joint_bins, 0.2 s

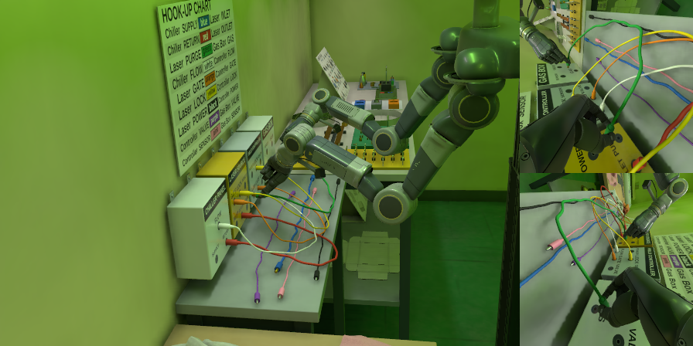R joints 20 42 14 65 43 -93 -128, 621 -316 119, 66 0 -75, 0 100 0, 3, tips 14 34 124, 16 60 125, 6 45 62, -10 43 55, -22 42 50. L joints -4 37 -17 78 24 -72 -87, 622 32 118, 66 18 -73, 0 97 24, 4, tips 14 -33 125, 16 -58 125, 7 -45 63, -10 -43 56, -22 -42 51. Torso joints 648. Base. Camera 266 1499 730, 23 -91 -34, -97 -21 -8

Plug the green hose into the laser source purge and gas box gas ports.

129 130 126 116 126 131 124 1 128 129 127 128 127 128 128 128 128 128 128 128 128 128 128 130 125 128 122 131 133 121 0 128 127 127 128 128 127 128 128 128 128 128 128 128 128 128 128 128 128 128
